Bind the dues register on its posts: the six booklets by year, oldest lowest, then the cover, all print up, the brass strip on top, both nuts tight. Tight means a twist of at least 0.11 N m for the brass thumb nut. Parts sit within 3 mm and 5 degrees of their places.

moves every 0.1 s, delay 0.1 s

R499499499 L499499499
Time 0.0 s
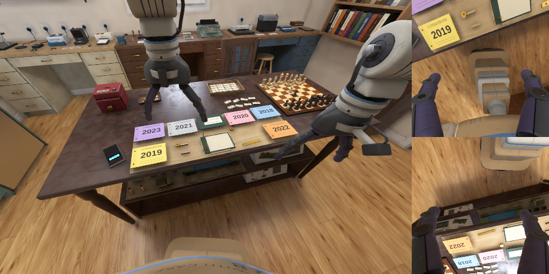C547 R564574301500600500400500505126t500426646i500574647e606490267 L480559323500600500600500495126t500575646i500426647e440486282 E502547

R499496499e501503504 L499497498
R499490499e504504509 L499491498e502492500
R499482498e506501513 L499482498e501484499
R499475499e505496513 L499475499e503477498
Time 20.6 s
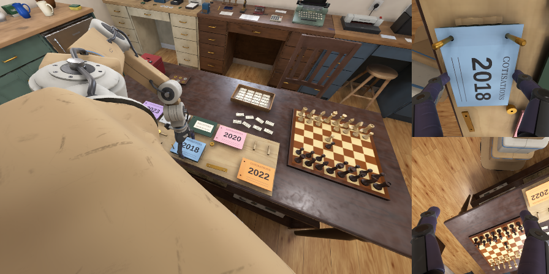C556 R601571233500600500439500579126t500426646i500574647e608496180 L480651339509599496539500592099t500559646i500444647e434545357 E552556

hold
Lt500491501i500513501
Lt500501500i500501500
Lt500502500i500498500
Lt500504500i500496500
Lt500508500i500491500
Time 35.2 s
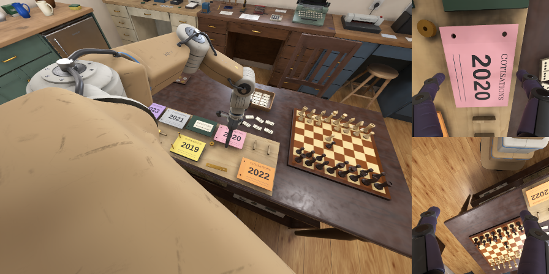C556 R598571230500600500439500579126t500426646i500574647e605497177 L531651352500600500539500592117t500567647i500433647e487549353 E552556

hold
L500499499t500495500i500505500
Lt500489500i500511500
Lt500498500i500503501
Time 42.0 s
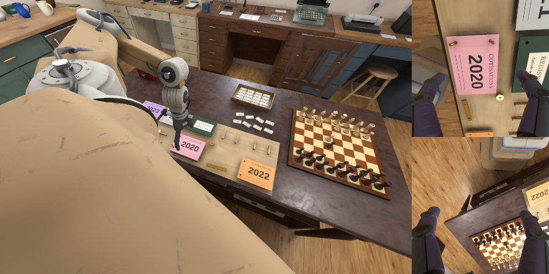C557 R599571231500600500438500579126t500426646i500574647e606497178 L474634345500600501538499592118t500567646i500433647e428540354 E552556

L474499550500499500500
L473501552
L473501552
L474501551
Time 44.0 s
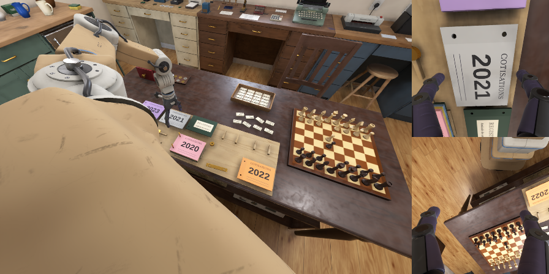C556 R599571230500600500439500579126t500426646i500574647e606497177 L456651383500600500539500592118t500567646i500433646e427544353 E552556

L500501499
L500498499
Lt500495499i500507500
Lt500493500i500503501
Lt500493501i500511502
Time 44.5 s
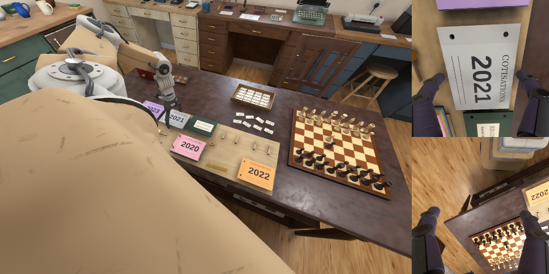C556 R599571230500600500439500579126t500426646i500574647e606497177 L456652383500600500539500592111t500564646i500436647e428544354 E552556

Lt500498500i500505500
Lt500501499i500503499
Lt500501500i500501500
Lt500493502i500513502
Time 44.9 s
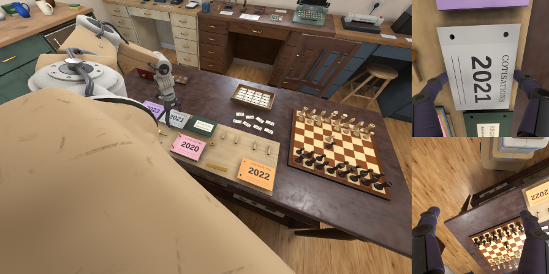C556 R599571230500600500439500579126t500426646i500574647e606497177 L456652383500600500539500592104t500562646i500441647e428544354 E552556

Lt500485503i500523502
Lt500484502i500525501
Lt500482500i500527499
Lt500482500i500527499
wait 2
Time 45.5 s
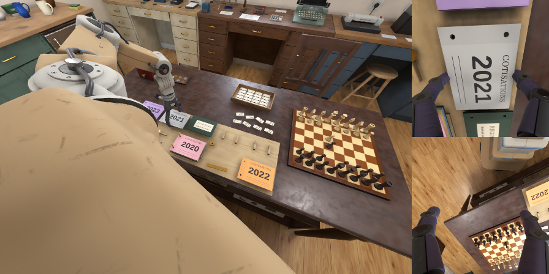C556 R599571230500600500439500579126t500426646i500574647e606497177 L456652383500600500539500592099t500559647i500444647e428544354 E552556

L500490499
L500481499
L500469499
L500463497
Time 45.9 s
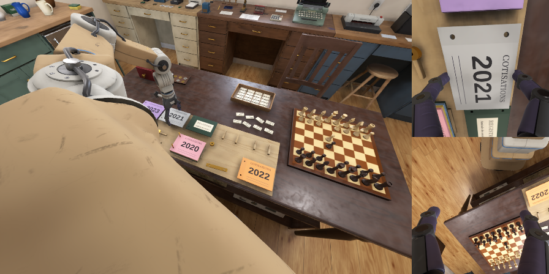C556 R599571230500600500439500579126t500426646i500574647e606497177 L456645383501600501539499592099t500559647i500444647e425542352 E552556

L504465490
L508472481
L514485469
L519496458
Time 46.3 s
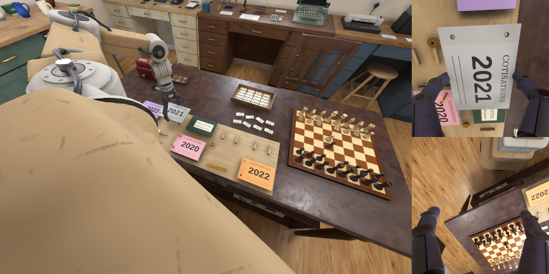C556 R599571230500600500439500579126t500426646i500574647e606497177 L459634376501600501539499592099t500559647i500444647e420539350 E552556

L522502451
L523503450
L523503449
L523504450499500500500
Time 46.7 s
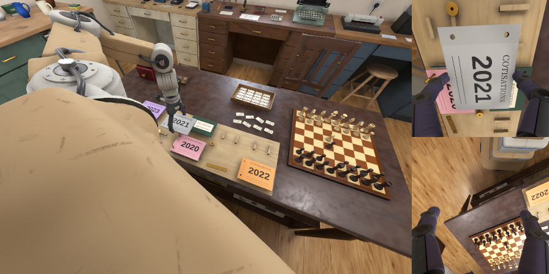C556 R599571230500600500439500579126t500426646i500574647e606497177 L467636359500600501539499592099t500559647i500444647e421540350 E552556

L522503451e527506513
L520503456e532506513
L516501465e527505511
L510501476e520505507
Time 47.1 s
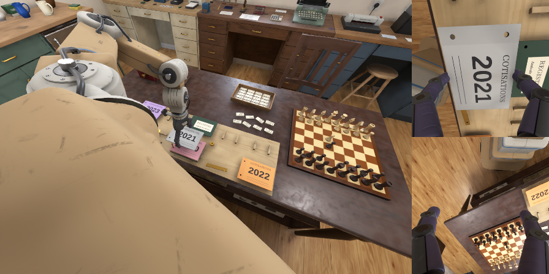C556 R599571230500600500439500579126t500426646i500574647e606497177 L477638340500600501539499592099t500559647i500444647e433543356 E552556

L504500487e511503503
L501499495e504501501
Le501500500
hold
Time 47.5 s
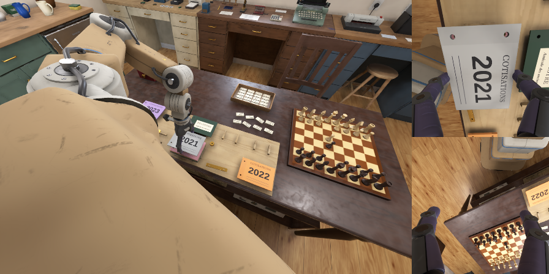C556 R599571230500600500439500579126t500426646i500574647e605497177 L478638336500600500539500592099t500559647i500444647e436544357 E552556

hold
L500499499
L500500499
L500502499
L500503499
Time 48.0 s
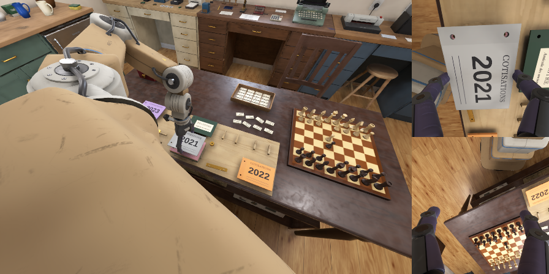C556 R599571230500600500439500579126t500426646i500574647e606497177 L478639337500600500539500592099t500559647i500444647e436544357 E552556

L499505498
L499506498
L500506499
L500506499
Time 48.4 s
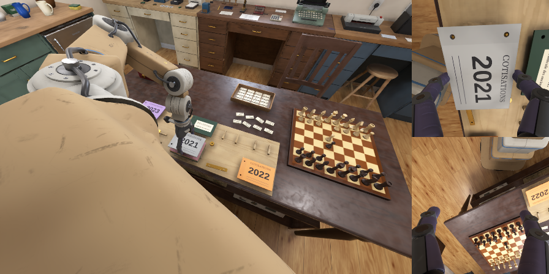C556 R599571230500600500439500579126t500426646i500574647e606497177 L478642336500600500539500592099t500559647i500444647e436545357 E552556

hold
hold
hold
L500504499
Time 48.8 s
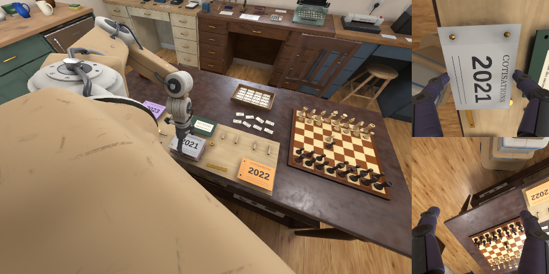C556 R599571230500600500439500579126t500426646i500574647e606497177 L478643336500600500539500592099t500559647i500444647e436546357 E552556

L500509499
L499512499
L500510499
L500506499
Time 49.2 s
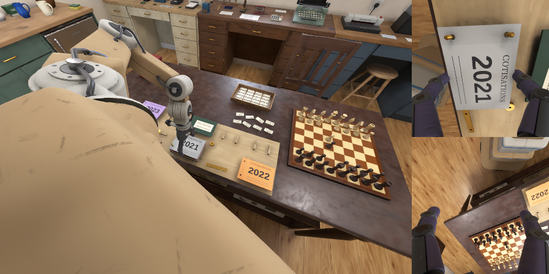C556 R599571230500600500439500579126t500426646i500574647e606497177 L478648336500600500539500592099t500559647i500444647e438548357 E552556

hold
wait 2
Lt500491501i500514501
Lt500499500i500500501
Lt500502500i500498500
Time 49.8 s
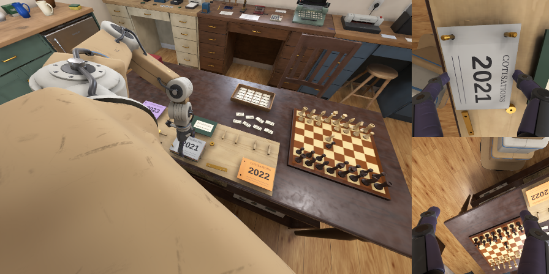C556 R599571230500600500439500579126t500426646i500574647e606497177 L478648337500600500539500592101t500560646i500442647e438548357 E552556

Lt500504500i500497500
Lt500509500i500492500
Lt500507500i500492500
Lt500503499i500495499
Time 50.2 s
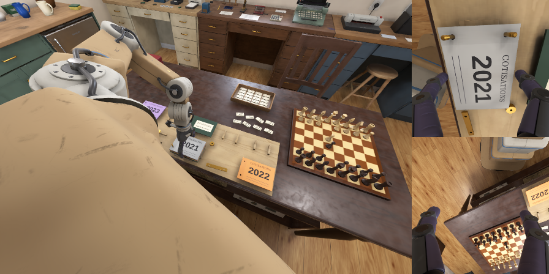C556 R599571230500600500439500579126t500426646i500574647e606497177 L478648337500600500539500592117t500568646i500434647e438548357 E552556

hold
L499494499t500499500
L499485499
L503474498
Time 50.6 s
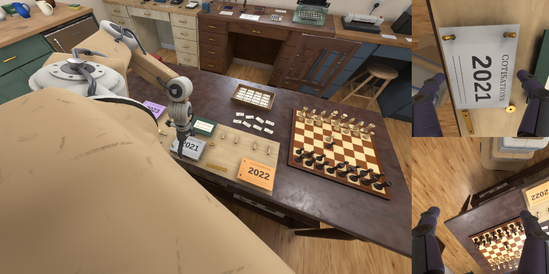C556 R599571230500600500439500579126t500426646i500574647e606497177 L478646337500600500539500592118t500568646i500433647e437547357 E552556

L507465496
L517467492
L529477487e542491510
L542489482e563493511
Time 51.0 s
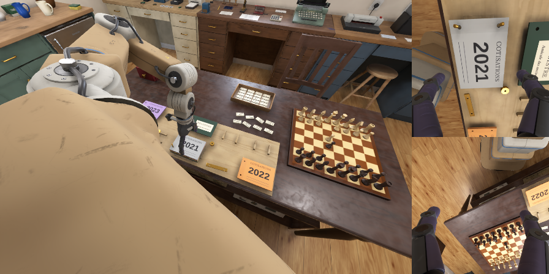C557 R599571231500600500438500579126t500426646i500574647e607497178 L485635334501600500538499592118t500568646i500433647e444543359 E552556

L549496480e573495505
L552499477500499501500e575494499
L551500477500499500500e569493492
L552500477e564495486
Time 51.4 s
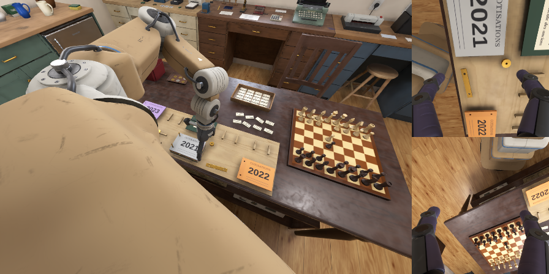C556 R599572230500600500439500579126t500426646i500574647e605497177 L505634326499600501538500593118t500567646i500433647e473541359 E552556

L552500478
L552500478
L552500478
L551500478
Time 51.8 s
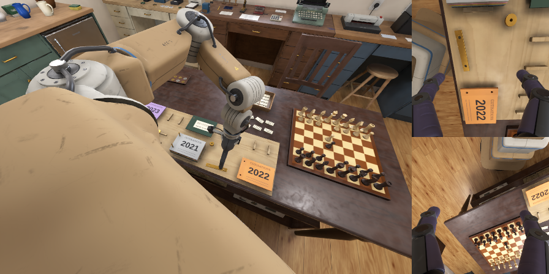C556 R598572230500600500439500579126t500426646i500574647e605497177 L523635318499600500538500593118t500567646i500433647e490541353 E552556

L552500477500499499500
L549500479
L548500480
L541500483
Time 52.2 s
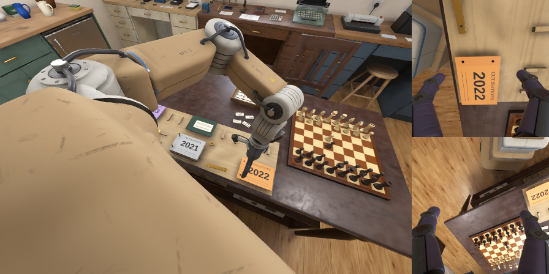C556 R598572230500600500439500579126t500426646i500574647e605497177 L544636309499600500537500593118t500567646i500433647e507542341 E552556

L529500487
L517499492
L506499497
hold
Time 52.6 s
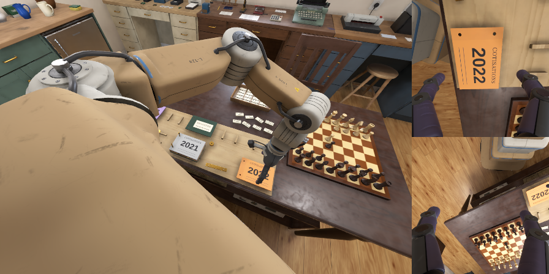C556 R598572230500600500439500579126t500426646i500574647e605497177 L556636305499600500537500593118t500567646i500433647e516543331 E552556

hold
hold
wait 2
L498499501
hold
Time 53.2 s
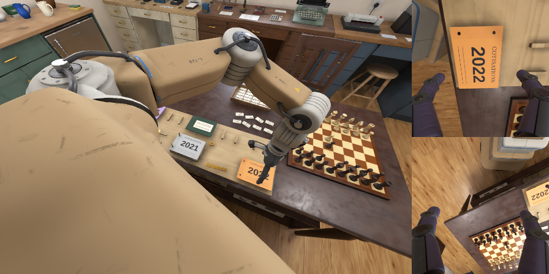C556 R598572230500600500439500579126t500426646i500574647e605497177 L556636305500600500537500593118t500567646i500433647e516543331 E552556

L498499501
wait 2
L497505499
L497513498500501500500
L496521497
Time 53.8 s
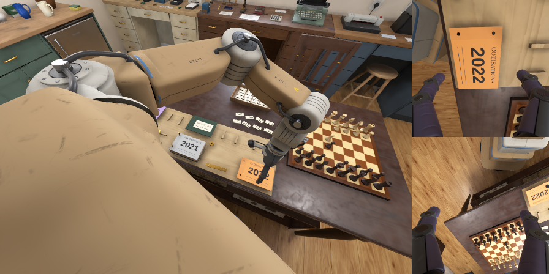C556 R598572230500600500439500579126t500426646i500574647e605497177 L555638305500600500537500593118t500567646i500433647e516545331 E552556

L497524496500501500500
L497522497e503512493
L498518499
L498515499
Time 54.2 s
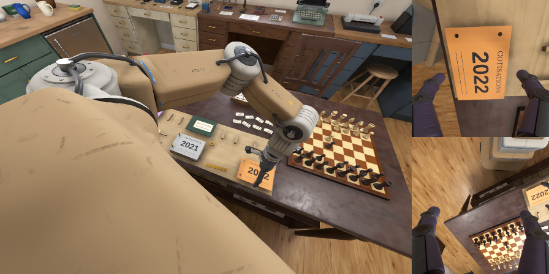C556 R598572230500600500439500579126t500426646i500574647e605497177 L555647304499600500538500592118t500567646i500433647e517550328 E552556

L498512500
L498507500
hold
hold
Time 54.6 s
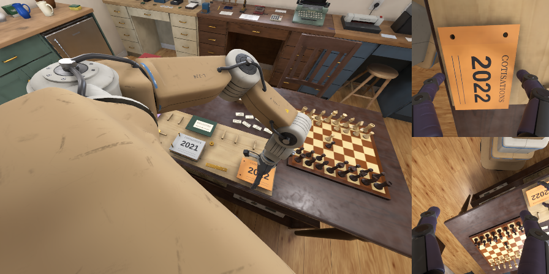C556 R598571230500600500439500579126t500426646i500574647e605497177 L554652304499600500538500592118t500567646i500433647e517552328 E552556

Lt500494500i500506500
Lt500493501i500503501
Lt500493501i500511502
Lt500494500i500505500
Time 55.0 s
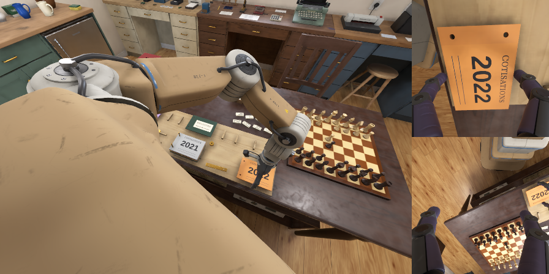C556 R598571230500600500439500579126t500426646i500574647e605497177 L554652304500600500538500592106t500561647i500438647e517552328 E552556

Lt500500499i500502499
Lt500501500i500502500
Lt500494502i500514502
Lt500486502i500525502
Lt500485502i500525501
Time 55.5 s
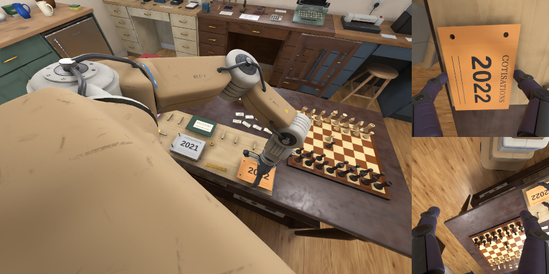C556 R598571230500600500439500579126t500426646i500574647e605497177 L554652303500600500538500592101t500560647i500443647e517552328 E552556

Lt500481500i500527499
hold
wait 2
L497490500
L494480502
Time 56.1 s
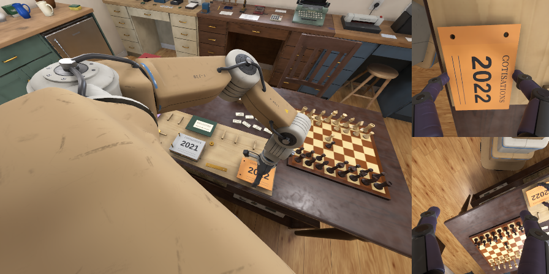C556 R598571230500600500439500579126t500426646i500574647e605497177 L554651304500600500538500592099t500559647i500443647e516552328 E552556

L485469507
L473465511
L461467516
L452473520
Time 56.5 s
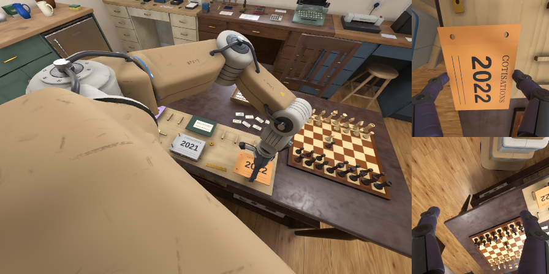C556 R598571230499600500439499579126t500426646i500574647e605497177 L545638308501600501538499592099t500559647i500443647e509544339 E552556

L447485522
L444495523e458495531
L442501523e455498528
L443503523e451501525
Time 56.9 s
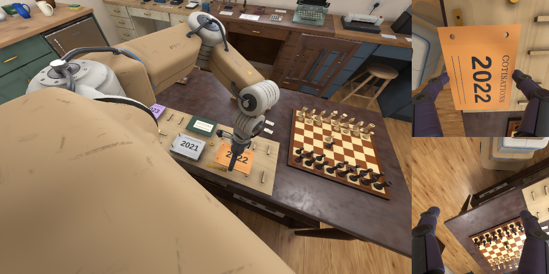C556 R598572230500600500439499579126t500426646i500574647e605497177 L523635317501600501538499592099t500559647i500443647e492541352 E552556

L444503523e447502522
L443503524e441501519
L442503523e437500514
L443503523
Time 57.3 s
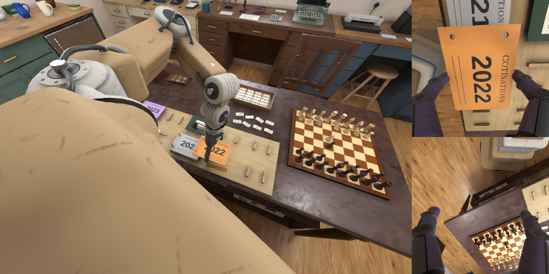C556 R598571230500600500439500579126t500426646i500574647e605497177 L501636327500600500538500592099t500559647i500443647e468541360 E552556

L445502522
L449502521
L459502516
L472501511
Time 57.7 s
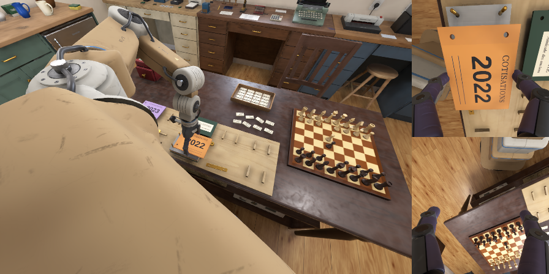C556 R598571230500600500439500579126t500426646i500574647e605497177 L481638335500600500538500592099t500559647i500443647e441541359 E552556

L487499505
hold
hold
L500499499
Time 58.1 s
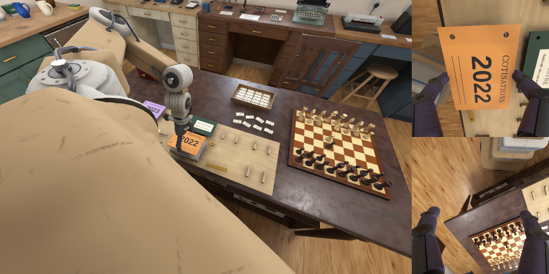C556 R599571230500600500439500579126t500426646i500574647e606497177 L478638337500600500538500592099t500559647i500443647e437541357 E552556

L499499499501500500500
hold
hold
hold
